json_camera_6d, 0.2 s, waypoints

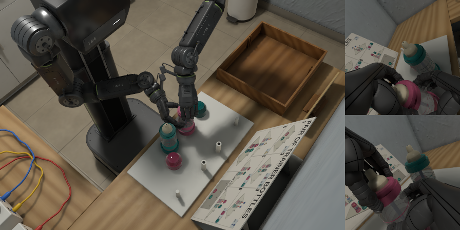R 43 10 1152, 93 35 12, -25 83 -49, 51, tips 13 7 105, 18 70 105, 3 71 105, -10 69 102, -23 66 91. L 44 -16 1108, 7 51 86, -4 -86 51, 52, tips 13 -7 105, 17 -71 105, 3 -71 105, -11 -66 102, -23 -67 92. Base. Camera 1074, -6 -52 -85
{"right": {"position": [0.043, 0.010, 1.152], "rotation": [0.270, -0.425, -0.864, -0.252, 0.835, -0.490], "gripper": 0.051, "thumb": [0.013, 0.007, 0.105], "index": [0.018, 0.070, 0.105], "middle": [0.003, 0.071, 0.105], "ring": [-0.010, 0.069, 0.102], "little": [-0.023, 0.066, 0.091]}, "left": {"position": [0.044, -0.016, 1.108], "rotation": [-0.997, 0.072, 0.039, -0.042, -0.857, 0.514], "gripper": 0.052, "thumb": [0.013, -0.007, 0.105], "index": [0.017, -0.071, 0.105], "middle": [0.003, -0.071, 0.105], "ring": [-0.011, -0.066, 0.102], "little": [-0.023, -0.067, 0.092]}, "base": [0.000, 0.000, 0.000]}

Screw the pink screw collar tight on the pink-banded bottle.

{"right": {"position": [0.043, 0.009, 1.151], "rotation": [0.269, -0.423, -0.865, -0.251, 0.837, -0.487], "gripper": 0.036, "thumb": [0.016, 0.048, 0.093], "index": [0.017, 0.047, 0.100], "middle": [0.004, 0.057, 0.102], "ring": [-0.009, 0.063, 0.102], "little": [-0.023, 0.066, 0.091]}, "left": {"position": [0.045, -0.017, 1.108], "rotation": [-0.927, -0.284, 0.243, 0.368, -0.808, 0.460], "gripper": 0.038, "thumb": [0.013, -0.024, 0.103], "index": [0.017, -0.060, 0.104], "middle": [0.003, -0.064, 0.104], "ring": [-0.011, -0.065, 0.102], "little": [-0.023, -0.067, 0.092]}, "base": [0.000, 0.000, 0.000]}
